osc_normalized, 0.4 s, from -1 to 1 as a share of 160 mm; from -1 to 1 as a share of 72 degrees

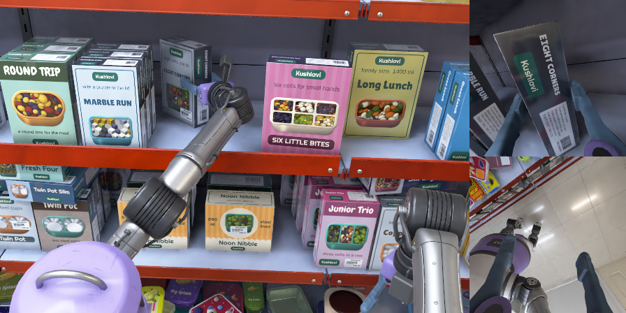R 410 -260 1383, 0 0 -100, 0 -100 0, 100. L 615 471 1538, 27 96 -2, 96 -27 0, 70. Camera -137 -431 1944, 62 63 -47, 72 -69 3

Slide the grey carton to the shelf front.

[0.000, 0.000, 0.000, 0.000, 0.000, 0.000, -1.00, -0.109, -0.210, 0.000, 0.001, -0.001, 0.014, -0.21]
